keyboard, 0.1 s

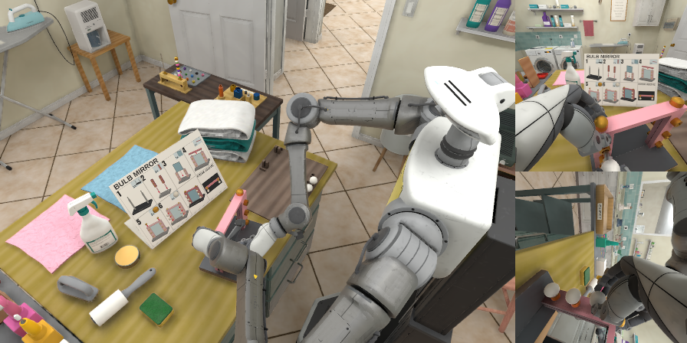R -72 941 554, -75 57 32, -39 0 -92, 23, tips 15 31 134, 26 69 135, 8 71 135, -11 46 60. L -136 910 582, 19 84 51, 93 1 -36, 24, tips 15 -29 133, 25 -68 135, 6 -69 135, -11 -47 60. Base. Camera 1120, 0 72 69, 100 1 0

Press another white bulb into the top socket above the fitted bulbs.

R> a1 w1 x15 L> x15 index 0 -1 0
